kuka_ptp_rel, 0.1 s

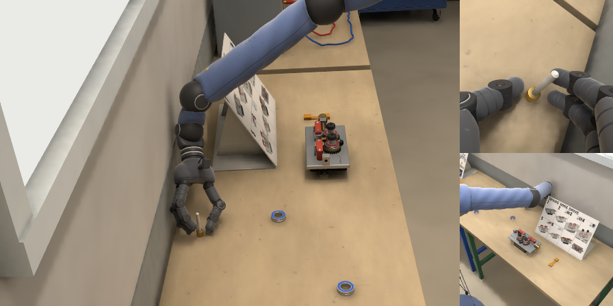R joints 67 20 -95 43 -44 42 93, 950 -25 33, -5 79 -61, 89 31 33, 29, tips 0 -27 176, 15 25 178, -15 25 178. Torso joints 929. Base. Camera 829 1416 1124, 2 -85 -52, -100 3 -8

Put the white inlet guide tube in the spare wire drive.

PTP_REL {A1 -0.05, A2 -0.24, A3 -0.13, A4 -0.44, A5 0.05, A6 0.20, A7 -0.09}
GRIP(19.6)
SET_thumb({thumb_x 0.0, thumb_y 7.1, thumb_z 0.0})
SET_index({index_x 0.0, index_y -8.1, index_z 0.1})
SET_middle({middle_x 0.0, middle_y -9.1, middle_z 0.0})
